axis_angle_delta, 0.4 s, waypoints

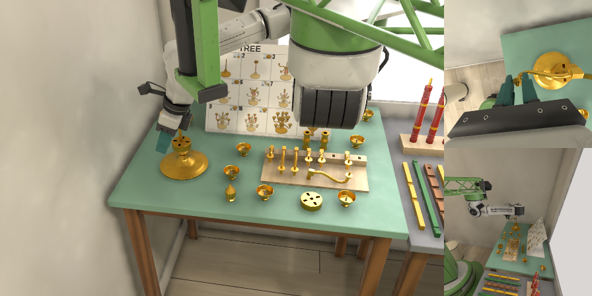R 712 187 165, 22 29 -93, 79 -61 0, 20. Base. Camera -120 425 765, 73 -36 -59, -47 -88 -4

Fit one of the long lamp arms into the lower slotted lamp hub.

position: -4.3 -5.9 2.0; rotation: -0.26 0.24 0.94 27.2; gripper: 0.0
base: 0.0 0.0 0.0
